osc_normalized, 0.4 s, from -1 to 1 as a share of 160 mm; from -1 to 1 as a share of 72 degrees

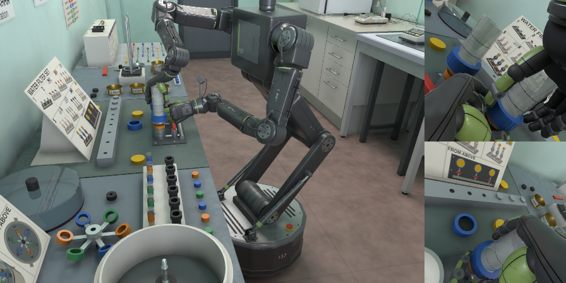R 459 -84 887, 0 0 -100, 55 -83 0, 68, tips 15 5 124, 21 88 126, 4 88 125, -12 88 122, -28 90 109. L 452 -78 859, 61 -76 -22, -78 -63 1, 28, tips 15 -19 125, 15 -79 126, 6 -45 63, -10 -43 56, -22 -42 51. Base. Camera 822 1194 1409, -38 -80 -47, -90 43 1

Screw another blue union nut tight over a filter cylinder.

[0.011, 0.005, 0.002, -0.005, -0.003, 0.614, -0.40, 0.000, 0.000, 0.000, 0.000, 0.000, 0.000, 0.000, 0.000, 0.000, 0.000, 0.000, 0.000, 0.000, 0.000, 0.000, 0.000, 0.000, 0.000, 0.000, 0.000, 0.000, 0.73, 0.000, 0.000, 0.000, 0.000, 0.000, 0.000, 0.000, 0.000, 0.000, 0.000, 0.000, 0.000, 0.000, 0.000, 0.000, 0.000, 0.000, 0.000]
